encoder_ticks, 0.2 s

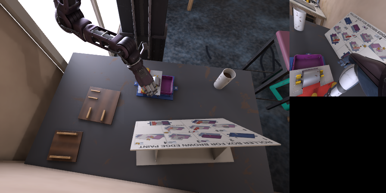R joints 3 24 -67 112 1 -54 33, 242 73 103, -10 11 -99, 73 68 0, 81, tips 13 -10 103, 18 89 104, 3 89 105, -11 89 102, -23 85 87. Torso joints 903. Base. Camera 575 107 694, -41 -7 -91, -14 99 -1
2086,2318,1281,3318,2057,1431,2419,81,13,-10,103,18,89,104,3,89,105,-11,89,102,-23,85,87,903,0,0,2048

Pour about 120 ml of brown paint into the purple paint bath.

2093,2302,1283,3297,2148,1479,2428,81,13,-10,104,18,89,105,3,89,105,-11,90,102,-23,88,86,903,0,0,2048
